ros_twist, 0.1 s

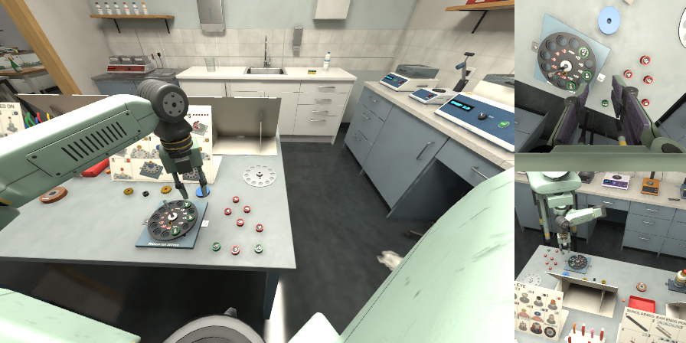R 608 -89 137, 0 0 -100, -19 -98 0, 38. Base. Head -34 40. Camera 228 -47 492, 63 -43 -65, -56 -83 0

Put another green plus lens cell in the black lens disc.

twist: {linear: {x: 0.000, y: 0.000, z: 0.000}, angular: {x: 0.00, y: 0.00, z: 0.00}}
gripper: {position: 0.038}
cmd_vel: {linear: {x: -0.148, y: -0.124}, angular: {z: 0.29}}
head: {pan: 0.00, tilt: 0.00}
